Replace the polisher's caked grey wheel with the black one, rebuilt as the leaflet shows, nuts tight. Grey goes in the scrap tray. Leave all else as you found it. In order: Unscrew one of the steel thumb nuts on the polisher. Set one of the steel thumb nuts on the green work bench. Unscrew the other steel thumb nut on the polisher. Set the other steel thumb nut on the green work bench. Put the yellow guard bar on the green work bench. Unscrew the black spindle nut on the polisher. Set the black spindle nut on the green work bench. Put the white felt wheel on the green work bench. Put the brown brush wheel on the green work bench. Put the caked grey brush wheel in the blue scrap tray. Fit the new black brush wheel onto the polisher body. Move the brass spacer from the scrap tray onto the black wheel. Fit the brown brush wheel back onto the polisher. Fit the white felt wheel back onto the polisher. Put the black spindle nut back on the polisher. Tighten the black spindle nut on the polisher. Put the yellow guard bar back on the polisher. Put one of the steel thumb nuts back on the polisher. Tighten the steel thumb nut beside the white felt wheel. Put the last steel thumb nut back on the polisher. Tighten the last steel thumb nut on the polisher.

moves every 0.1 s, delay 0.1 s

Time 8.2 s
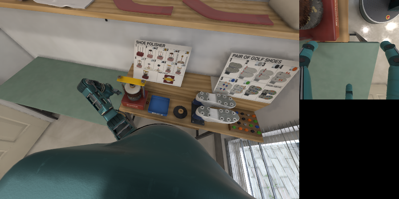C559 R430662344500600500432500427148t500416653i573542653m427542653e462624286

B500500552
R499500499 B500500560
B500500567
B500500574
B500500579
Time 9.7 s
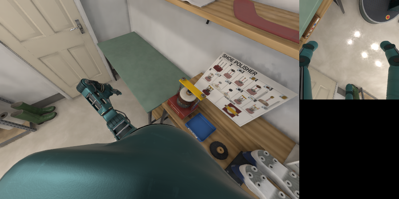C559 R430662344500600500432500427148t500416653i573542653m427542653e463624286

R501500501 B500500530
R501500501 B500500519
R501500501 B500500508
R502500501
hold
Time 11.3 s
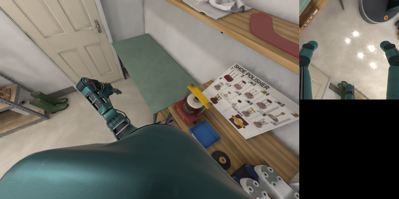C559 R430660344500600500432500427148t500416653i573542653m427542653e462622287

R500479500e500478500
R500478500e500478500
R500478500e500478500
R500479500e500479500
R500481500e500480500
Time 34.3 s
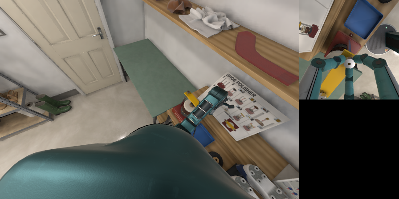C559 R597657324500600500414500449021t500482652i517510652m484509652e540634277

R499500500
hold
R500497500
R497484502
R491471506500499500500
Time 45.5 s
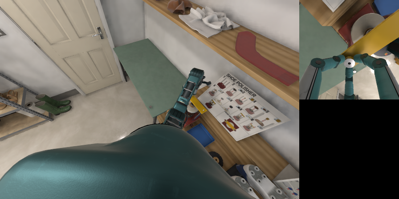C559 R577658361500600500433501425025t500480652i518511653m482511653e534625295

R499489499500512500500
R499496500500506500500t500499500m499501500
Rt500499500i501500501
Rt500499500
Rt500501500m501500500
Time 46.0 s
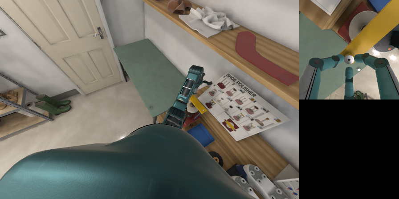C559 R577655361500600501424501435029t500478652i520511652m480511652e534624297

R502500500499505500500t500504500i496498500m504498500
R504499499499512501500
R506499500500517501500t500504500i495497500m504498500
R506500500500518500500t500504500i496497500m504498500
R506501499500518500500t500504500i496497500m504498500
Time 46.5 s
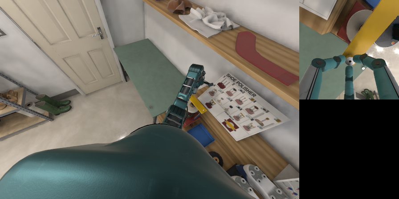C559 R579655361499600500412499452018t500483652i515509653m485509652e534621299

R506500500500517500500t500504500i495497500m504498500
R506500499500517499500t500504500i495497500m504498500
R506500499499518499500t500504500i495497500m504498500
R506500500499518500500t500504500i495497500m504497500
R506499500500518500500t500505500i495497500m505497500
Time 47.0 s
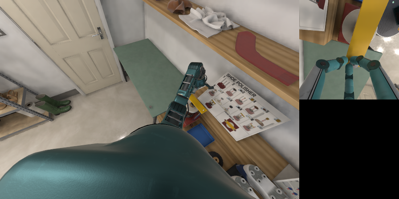C559 R582655361500600500402500482004t500489652i508505653m490506653e535617303

R506500500500517500500t500505500i495497500m505497500
R506500499500517500500t500505500m505497500
R504503499500513500500t500503499i494497497m505497498
R499509499t500505497i492496495m507496496
R495510500t500505497i493496496
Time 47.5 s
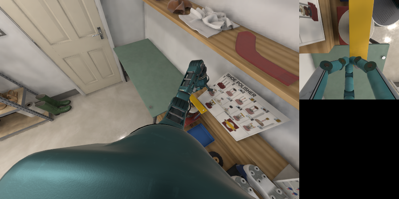C559 R584657361499600500400499507000t500492653i506504654m493504654e537614305

R493506501t500506498i493496496m507496496
R494502505
R495500511
R492500514
R486500515t500505497i494496496m506497497
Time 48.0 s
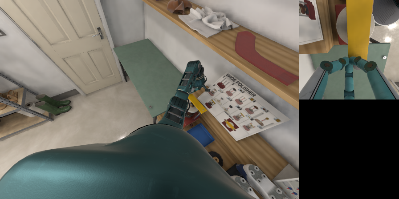C559 R582658363500600500400500507000t500492654i506504654m493504653e535613306

R479501513
R474502508t500505497
R474503500t500505497m507496496
R479504491i497498498m507496496
R488502486m506496496
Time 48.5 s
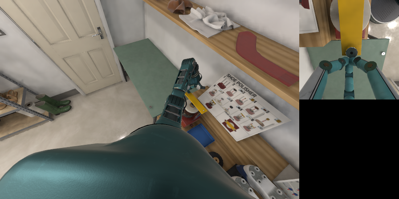C560 R575658366500600500400500506000t500492653i506503653m493504654e533612307

R495500484
R501501481t500508495i489494493m511493492
R505501478t500510494i485491489m515491489
R511501478t500508495i485491490m515491490
R517501482i486492490
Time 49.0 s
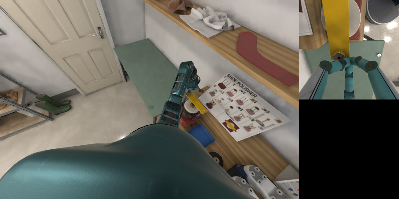C559 R572657359500600500400500506000t500495651i506504653m493504653e531621302

R521501490t500503497i491495494m509495494
R520502498t500500499i497498498m504498498
R519502505m503498498
R517502511
R513503517t500502499
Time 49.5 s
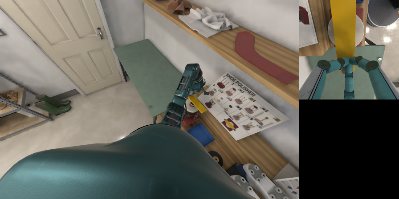C559 R580657357500600500400500506000t500491651i508504653m495503651e535619303

R508503520m501499499
R502503520t500502499
R495502519
R490500516t500501499m502499499
R485500514i497498498
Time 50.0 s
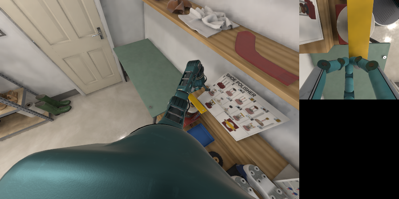C559 R582658364500600500400500506000t500491651i506503652m493504652e535612307

R480501511
R477502506
R477503498
R481503491m504498498
R489501486
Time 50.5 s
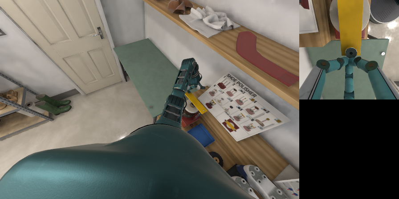C560 R575658366500600500400500506000t500490651i506503651m492505653e533613307

R494500484m504498498
R499501480t500505497i493496495m509495494
R504500476t500507496i488493492m513492491
R511500478t500505497i488493492
R516501483t500504497i490494493m511494492
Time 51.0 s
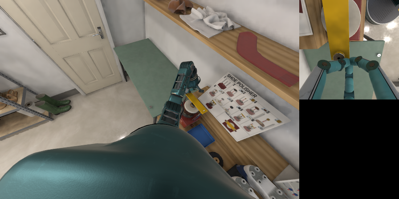C560 R572657359500600500400499506000t500495649i507504651m493504652e531620303

R520501491t500502498i492495494m509495494
R519501498t500498501i499500500m501499500
R518501505t500498501m501500500
R517502511
R513502510t500499500
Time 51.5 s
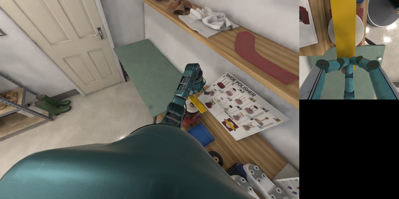C559 R580657357500600500400500506000t500490650i508505652m495503650e535619303

R508501506
R503496502i498499498
R499491501
R498490501t500501499i497498498
Rt500495502i504503502m494503502
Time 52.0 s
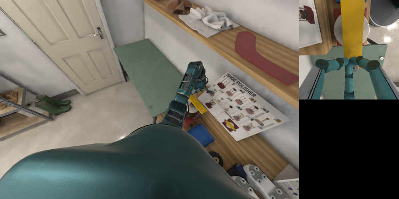C559 R581654357500600500400500506001t500490650i508505651m493504651e535617303

Rt500494502i504502502m497502502
R502501500
Rt500499500i500500501
R500500500t500497500i505503500m495503500
R498499501500506499500t500492500i510506499m489506499
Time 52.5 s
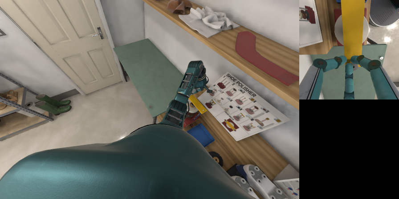C559 R582654357499600500400499506010t500485652i511506654m490506653e535617303

R496500502500513499500t500488500i513507499m486508499
R496500503500516500500t500491500m490506500
R496501504500517500500t500496500i505503500
R496500504500518500500i501501500m499501500
R496500504499518500500
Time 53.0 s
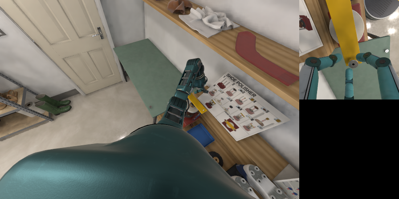C559 R580654359500600500406500533038t500473652i524514653m477513652e535612307

R496500504499517500500t500501500
R495500504500517500500i499499500
R495500503500517500500t500501501m501499500
R496500504500517500500
R497504503500518500500
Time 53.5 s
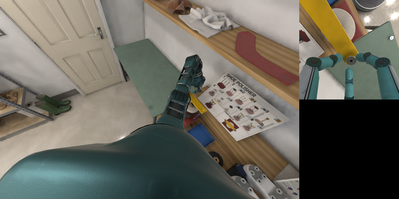C559 R578654361500600500420501560035t500474653i523513652m478513652e536604312

R499509501500519500500
R500511500500519501500
R501508500500518500500
R500504500500513500500
hold
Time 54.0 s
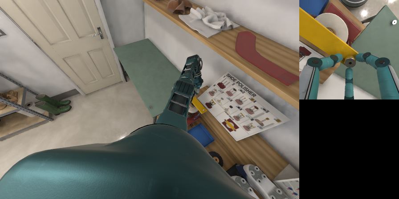C559 R577658361500600499441501581035t500474653i523513652m478513652e538595316

hold
R500500500
hold
R500500500
hold
hold
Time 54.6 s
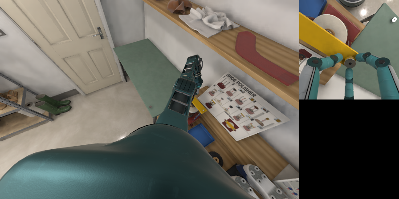C559 R577659361500600500443500582035t500474653i523513652m478513652e539592317

R499500500t500503500i499499500m501499500
R498500500501499500500t500506500i496497500m504498500
R498500500501497500500t500506500
R499500500500495500500t500506500i496497500m504498500
R500499500500494500500t500506500i495497500m504498500
R500500500500491500500t500501499m504498500
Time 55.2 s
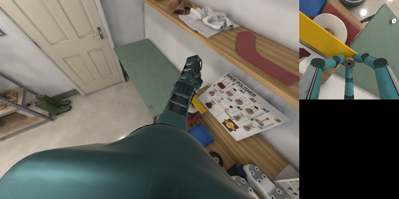C559 R577658361500600500440500580026t500480653i519511653m481511652e538596316

R500500501500477500500t500505498i496498498m504498498
R500501501500462500500t500510495i490494494m510494494
R500500500500454499500t500516493i483490490m515491491
R500500500500452499500t500516492i482490490m516491491
R500499500500452500500
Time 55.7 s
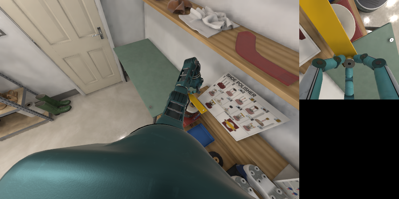C559 R577658361500600500406500535021t500482653i517510652m484509652e533613307

R500498499500452500500
R500497499500452500500
R500497499500452500500
R500496499501452500500
R500495499501455500500
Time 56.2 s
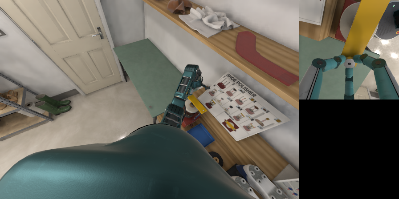C560 R577658361500600499412499452021t500482652i517510652m484509652e533624297

R500496499501471500500
hold
hold
R500496499500500500500
hold
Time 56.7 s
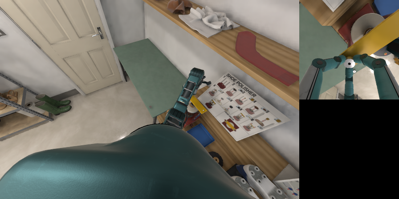C560 R577658361500600500434500425021t500482652i517510652m484509652e534625294

hold
R500498499500502500500t500511495i487492493m512493494
R500500499500503500500t500504498i495497498m504498498
R500500499500504500500t500499500i501500500m499500500
R500500499500508500500t500499500i501501500
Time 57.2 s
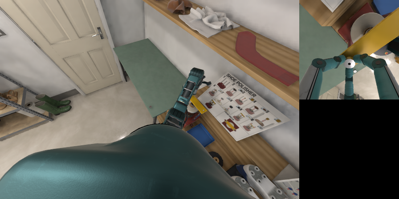C559 R577658361500600500431500428023t500481653i517510653m483510652e534625295

R500500499500523500500t500499500i502501500m499501500
R500501499500539500500t500498500i502501500m499501500
R500501500500547500500t500497499m498501499
R499501501499549500500
R499500501499549500500t500499500
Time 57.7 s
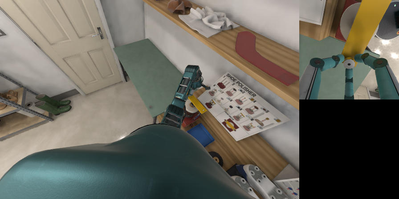C559 R577658361500600500401500484029t500477652i520511653m480511652e532620301

R500500500500549500500t500499500
R500500500500548500500m500500501
R500500500500548500500
R500499501499544500500
R501499501499540500500
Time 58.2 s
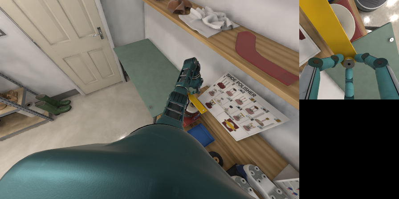C559 R577659361500600500423500563030t500476652i520512653m480512652e536604312

R501499500500531500500
R500500499500516500500i501500500
R499500499500505500500
hold
hold
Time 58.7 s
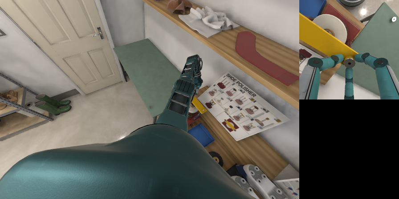C559 R577658361500600500444500583031t500476652i521512653m480512652e539594317

R500501500500497500500t500504500i495497500m504498500
R500501500500495500500
R500500500500494500500t500504500i495497500m504497500
R500500500500491500500t500500501i498499499m501500500
R500500500500477500500t500505498i492495496m507496497
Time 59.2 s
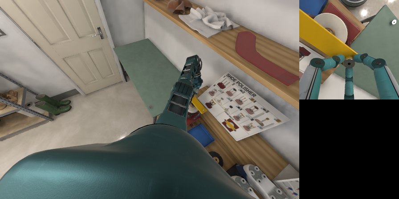C559 R577658361500600500437500577025t500479653i518510654m482510653e538598315

R500500500500462500500t500510495i485491492m514492493
R500500499500453500500t500515493i481489489m517490490
R500500499500451500500
R500499499500452500500t500513494
R500498499500452500500i483490490
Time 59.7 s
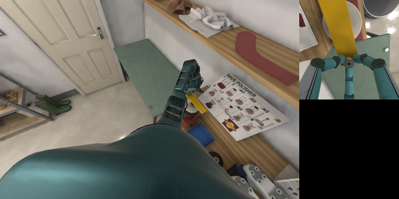C559 R577658361499600500402499519021t500481652i516509652m484509652e533613307

R500498500500452500500
R500498500501452500500
R501498500501452500500
R501498499501455500500
R501498499500471499500
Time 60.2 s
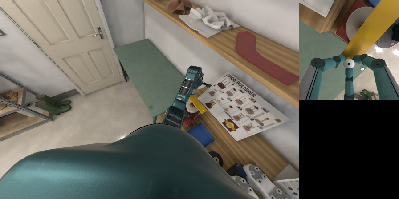C559 R577657361500600500427500432021t500481652i516509652m484509652e534624296

R500499500500488500500
R500501500500498500500t500511494i486491492m512492493
R500501500t500509496i489492494m510494495
Ri489492494
R499497500i489492494
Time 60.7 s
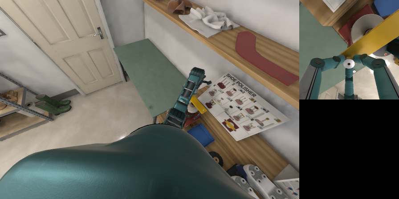C559 R577657361500600500434500425021t500481652i516509652m484509652e534625295

R495485499500499501500i489492494
R488473498500497500500i489492494
R473474495500496500500t500510495i488491493m511493494
R458485493500495500500i488491493m511493494
R452505493499495500500t500511495i486490492m513492493
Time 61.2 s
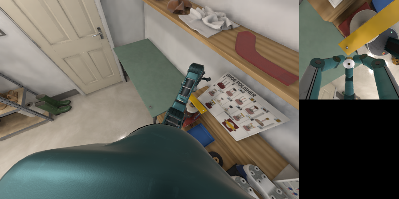C559 R569648360500600500437500422021t500481652i516509652m484509652e532625296

R454523495499495500500t500513494i484489491m514491492
R461538497499496501500i484489490m515490491
R468546500500496501500t500509496i489492494m510493495
R474550501500496501500i489492494m510493495
R478551501500496500500t500510496i488491494m510493495
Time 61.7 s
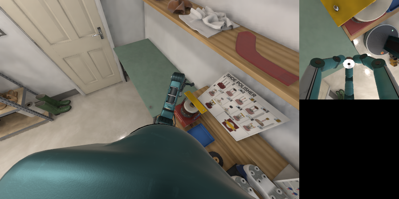C559 R547667358500600500444500417021t500481652i516509652m484509652e519636286

R480552501500497500500t500511495i486490492m513492493
R481552502501497500500t500513494i485489491m514490492
R482553502501497500500i484488490m515490491
R483553501501497500500i484488490m515490491
R484553501i484488491m515490492
